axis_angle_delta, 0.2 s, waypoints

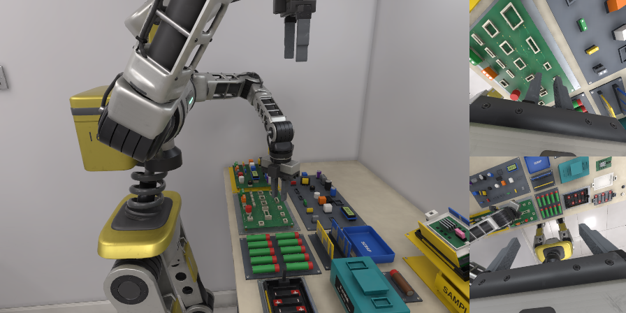R 339 -37 497, 0 0 -100, 0 -100 0, 110. L 350 156 67, -1 0 -100, 73 -69 -1, 23. Base. Camera 197 -693 523, 2 94 -35, 100 -3 -3

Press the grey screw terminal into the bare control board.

right position: 0.0 0.0 0.0; rotation: 0.70 0.70 0.15 0.1
left position: 4.9 -2.7 -0.3; rotation: -0.01 0.00 -1.00 21.0
base: 0.0 0.0 0.0
